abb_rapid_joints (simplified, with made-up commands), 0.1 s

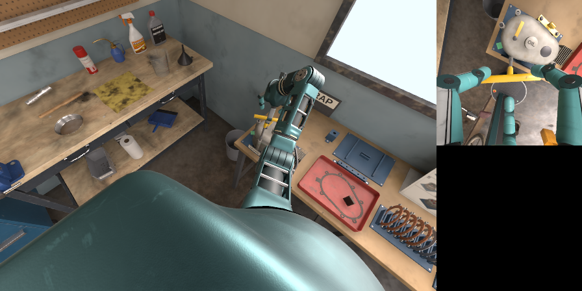R joints -20 47 74 39 -96 124, 585 262 318, 7 7 -99, -5 -100 -7, 69, tips 0 -42 152, 41 24 153, -34 19 152. Torso joints 829. Base. Camera 77 49 889, 36 37 -86, 72 -69 0
MoveAbsJ [-19.9,46.9,74.4,38.8,-95.7,124.4], v10, fine, tool0;
g_MoveTo 69.4;
Set_thumb [0.0,-42.2,152.1];
Set_index [41.5,24.0,152.5];
Set_middle [-33.6,19.4,151.7];
Set_torso [829.2];
Set_base [0.0,0.0,0.0];

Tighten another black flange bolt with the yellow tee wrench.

MoveAbsJ [-17.1,47.4,73.2,47.5,-104.9,108.3], v400, fine, tool0;
g_MoveTo 76.9;
Set_thumb [0.0,-46.6,152.6];
Set_index [41.0,23.6,152.4];
Set_middle [-40.5,23.9,152.9];
Set_base [0.2,0.0,0.0];
